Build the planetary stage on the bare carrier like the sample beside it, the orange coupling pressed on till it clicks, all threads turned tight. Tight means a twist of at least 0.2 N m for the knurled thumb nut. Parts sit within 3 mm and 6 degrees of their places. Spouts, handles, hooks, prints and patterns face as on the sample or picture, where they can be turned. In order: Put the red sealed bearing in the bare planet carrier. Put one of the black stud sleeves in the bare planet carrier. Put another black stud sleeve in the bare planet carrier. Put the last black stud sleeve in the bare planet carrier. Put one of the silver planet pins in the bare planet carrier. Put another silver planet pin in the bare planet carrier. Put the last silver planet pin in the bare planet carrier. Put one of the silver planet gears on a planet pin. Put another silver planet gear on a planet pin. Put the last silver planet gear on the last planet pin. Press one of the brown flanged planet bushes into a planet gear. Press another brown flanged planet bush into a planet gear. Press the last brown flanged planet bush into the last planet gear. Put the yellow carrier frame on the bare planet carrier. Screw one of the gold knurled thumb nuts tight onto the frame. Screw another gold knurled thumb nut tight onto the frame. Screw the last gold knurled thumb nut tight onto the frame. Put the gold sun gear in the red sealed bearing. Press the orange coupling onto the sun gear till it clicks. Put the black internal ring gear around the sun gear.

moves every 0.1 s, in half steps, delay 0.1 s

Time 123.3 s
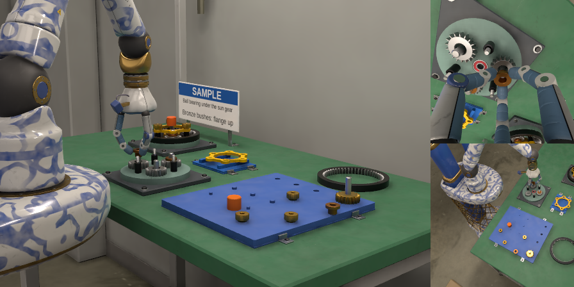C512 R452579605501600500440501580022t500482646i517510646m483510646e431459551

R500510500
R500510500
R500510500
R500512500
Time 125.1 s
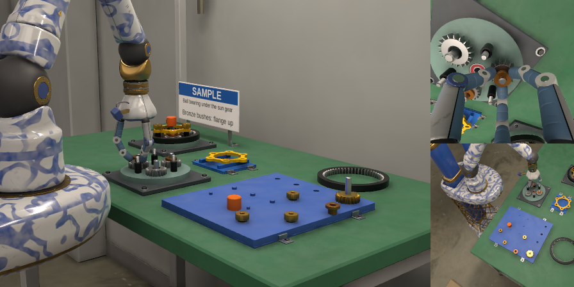C512 R452583605501600500440501580024t500480646i518509646m483510646e431461554

R500484500t500499500i501501500m499501500
R500484500t500498499i502501499m499501499
R500488500t500496500i502501500m498501500
Rt500496500i502502500m497501500
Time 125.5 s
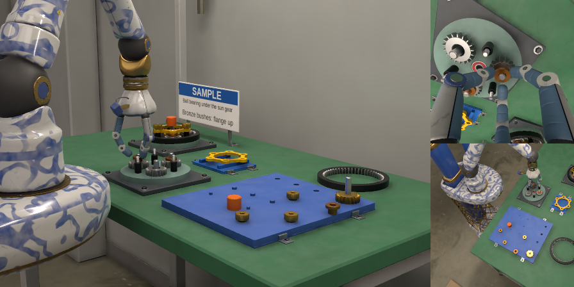C512 R452580605501600500440501580028t500478646i520510646m481511646e430460552

Ri502502501
hold
Rt500502500i499499500m502499500
Rt500508500i493496500m507496500
Rt500501500i498499500m501499500
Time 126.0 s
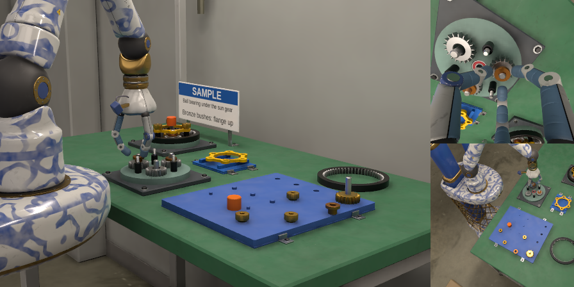C512 R452579605501600500440501580033t500476646i521512646m479512646e430459552

Rt500505498i492496497m507496497
Rt500503500i497499500m503498500
Rt500503501i497499501
Rt500502501i499499501m501499501
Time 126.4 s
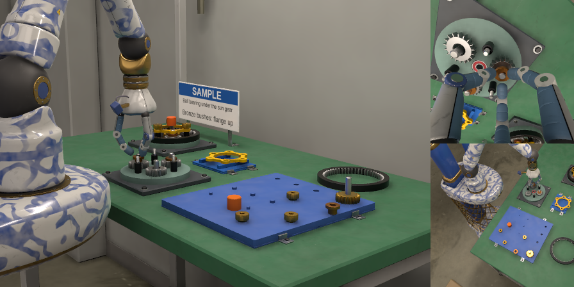C512 R452579605501600500440501580019t500482645i515509645m485509645e430459552

Rt500501500i499499500m501500500
Rt500506497i493495496m507496496
Rt500502500i499499500m501500500
Rt500502499i497498499m503498499
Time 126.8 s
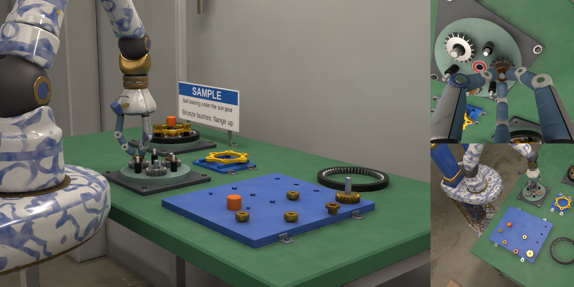C512 R452579605501600500440501580010t500486645i511506645m489506644e430459552

Rt500505498i493496497m507496497
Rt500500501i501501501m499501501
R500504500t500501500i499500500m501500500
R500508500t500497502i505503503m495503503
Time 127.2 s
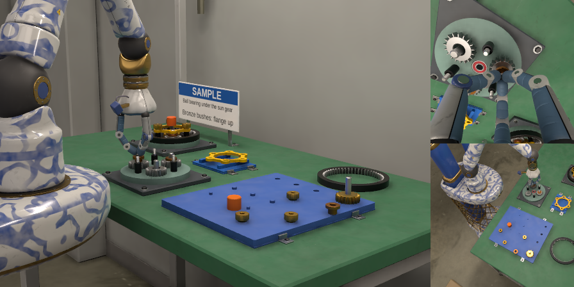C512 R452580605501600500440501580006t500488645i509505645m491505644e430459552

R500512498
R500512498m497501502
R500516498i504502502m497501502
R500518500t500498501i505503502m496501502
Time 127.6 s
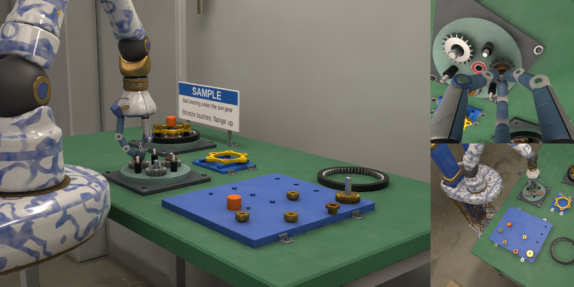C512 R452581605501600500440500580008t500486646i509506645m490506645e431460553

R500520498i505503503m496502503
R500520498i505503503m496502503
R500522498
R500526498m495503503
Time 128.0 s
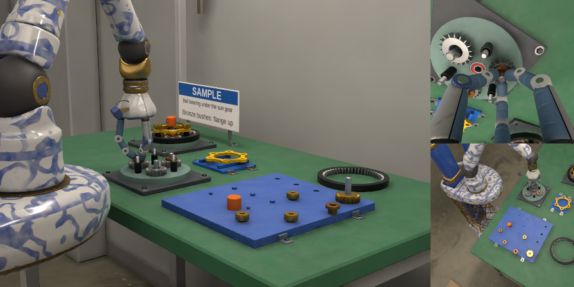C512 R452582606501600501440500580010t500486646i511506645m489506645e431460553

R500530498i505504504
R500534498t500499501i506504504m494504504
R502502500t500500501i504503503m496502503
Rt500504498i497499499m503498499
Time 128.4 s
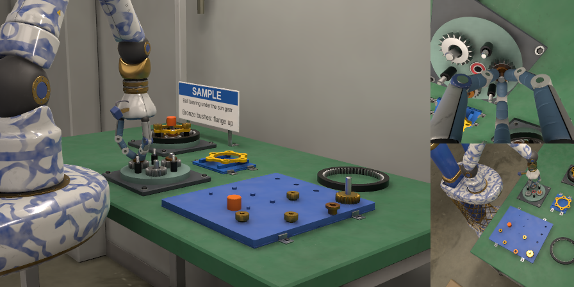C512 R452582606501600501440500580010t500486646i511506645m489506645e431460554

Rt500510495i490494494m510494494
Rt500512495i487492493m514492492
Rt500511495m514492492
hold
